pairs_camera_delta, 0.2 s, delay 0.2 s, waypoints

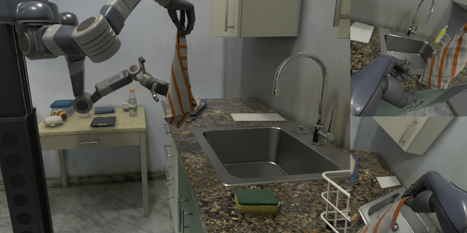R 29 -311 1046, 22 84 50, 73 -48 49, 0, tips 14 45 124, 23 51 126, 2 47 125, -13 47 122, -28 49 109. L -52 -77 1260, 11 74 -66, -99 5 -11, 38, tips 15 -20 124, 21 -73 125, 4 -73 125, -12 -73 122, -28 -76 110. Base. Camera 1334, -1 -96 -27

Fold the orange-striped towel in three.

R: position x=-2 y=-4 z=+1 rotation rx=-6.4 ry=-13.8 rz=-9.1 thumb thumb_x=+6 thumb_y=+32 thumb_z=-17 index index_x=-5 index_y=-22 index_z=-10 middle middle_x=+2 middle_y=-9 middle_z=-4 little little_x=+0 little_y=+0 little_z=+0 | L: position x=+6 y=-2 z=+2 rotation rx=-1.0 ry=-0.3 rz=-0.6 thumb thumb_x=+0 thumb_y=+0 thumb_z=+0 index index_x=+0 index_y=+0 index_z=+0 middle middle_x=+0 middle_y=+0 middle_z=+0 ring ring_x=+0 ring_y=+0 ring_z=+0 little little_x=+0 little_y=+0 little_z=+0 | base forward=+0 left=+0 turn_left=+0.0
